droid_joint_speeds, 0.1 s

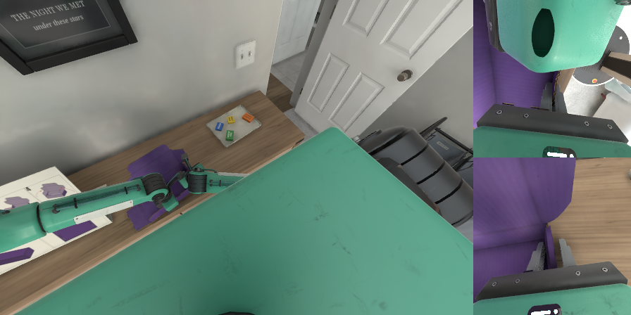R joints 12 16 -55 100 -16 -67 53, 517 -25 28, 68 7 -73, 15 -99 4, 29. L joints 66 27 -115 105 57 -63 9, 415 91 15, -1 0 -100, -99 -16 1, 3. Torso joints 884. Base. Camera 108 -35 767, 41 -26 -87, -53 -85 0

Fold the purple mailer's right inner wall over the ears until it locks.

[-0.07, 0.12, 0.04, 0.11, -0.21, 0.13, 0.10, 0.74, 0.00, 0.04, -0.01, 0.03, -0.02, 0.00, 0.01, 1.00, 0.000, 0.000, 0.000, 0.00]
